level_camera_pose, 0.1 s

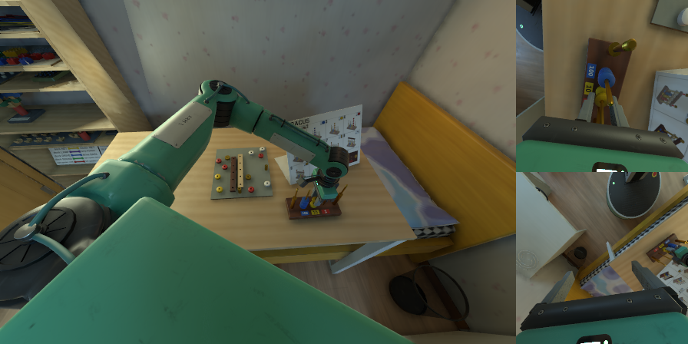R 516 193 21, 0 100 0, -89 0 45, 110. L 221 579 335, -1 100 0, -9 0 100, 28. Base. Head 27 51. Camera 656, 0 78 63, 100 0 0
R629548255500600500411500545110 L555645334499600500491500600028 B500500500 E500500

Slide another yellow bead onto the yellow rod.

L555645334499600500491500600037 E499500
